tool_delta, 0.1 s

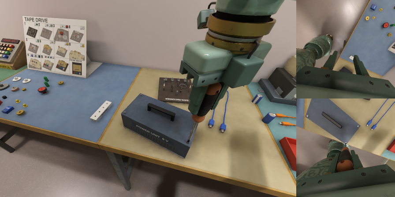R 110 182 177, 0 100 -1, 95 0 32, 33. L -360 132 236, 0 100 0, 0 0 100, 50. Base. Head 0 43. Camera 1256, 0 68 73, 100 0 0

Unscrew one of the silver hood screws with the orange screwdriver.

R500499502500501444468 L500500500 B500500500
